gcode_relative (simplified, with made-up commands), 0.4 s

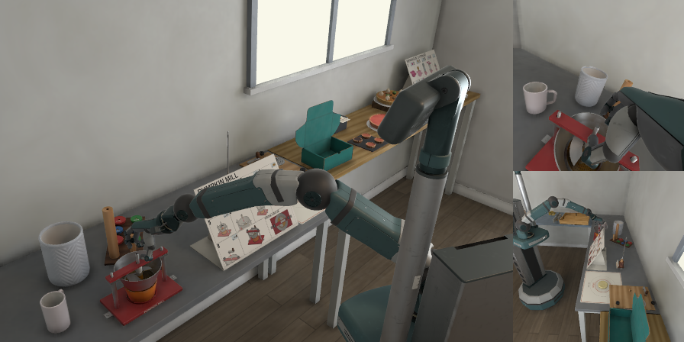R 485 661 161, -12 38 -92, 86 50 9, 28, tips 16 17 107, 16 77 108, 6 44 74. Base. Camera -640 687 1039, 83 -28 -48, -31 -95 2

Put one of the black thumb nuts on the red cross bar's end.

G91 G1 X0.7 Y0.0 Z41.1 A0.0 B0.0 C0.0 S28.0
